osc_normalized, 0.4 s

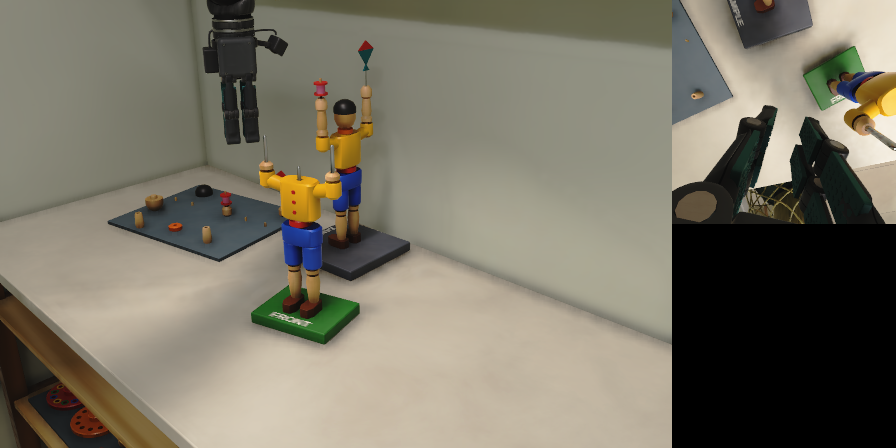R 696 -385 291, -1 0 -100, -72 -70 1, 26. Base. Camera -172 -1106 598, 78 49 -39, 52 -85 -3

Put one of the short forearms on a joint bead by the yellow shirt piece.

[0.250, 0.480, -0.425, 0.008, -0.007, 0.056, 0.53, 0.000, 0.000, 0.000]
